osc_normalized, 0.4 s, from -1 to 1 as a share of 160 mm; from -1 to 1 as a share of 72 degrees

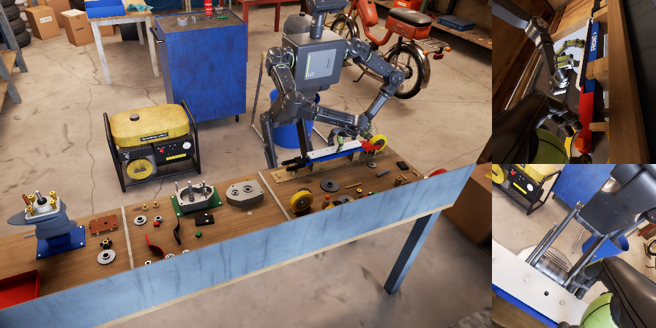R 412 -55 100, 0 0 -100, -100 0 0, 37, tips 15 20 124, 24 71 125, 6 71 125, -10 43 56, -22 42 51. L 366 210 56, 100 -3 1, 3 87 -50, 31, tips 17 -24 125, 24 -70 125, 6 -69 125, -10 -40 66, -21 -39 59. Base. Camera 1489 -960 1089, -71 29 -64, 37 93 1

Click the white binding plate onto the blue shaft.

[0.000, 0.000, 0.000, 0.000, 0.000, 0.000, 0.55, 0.000, 0.000, 0.000, 0.000, 0.000, 0.000, 0.000, 0.000, 0.000, 0.000, 0.000, 0.000, 0.000, 0.000, 0.000, 0.052, -0.003, -0.004, 0.000, 0.000, 0.000, 0.38, 0.000, 0.000, 0.000, 0.000, 0.000, 0.000, 0.000, 0.000, 0.000, 0.000, 0.000, 0.000, 0.000, 0.000, 0.000, -0.002, 0.000, 0.000]
